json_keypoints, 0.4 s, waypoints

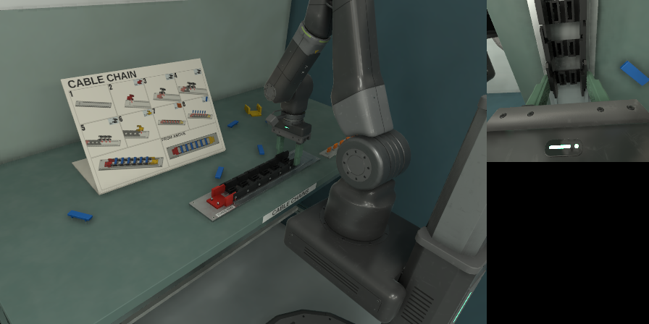R 361 -82 34, -6 -1 -100, 99 10 -6, 56. Base. Camera -262 686 593, 63 -59 -52, -65 -76 8
{"arm": {"points": [367.4, -81.6, 154.1, 323.1, -85.9, 36.4, 398.5, -78.5, 32.2]}, "base": [0.0, 0.0, 0.000]}

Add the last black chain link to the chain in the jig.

{"arm": {"points": [367.9, -81.8, 151.4, 330.6, -85.7, 32.8, 396.1, -79.2, 30.2]}, "base": [0.9, -0.8, 0.000]}
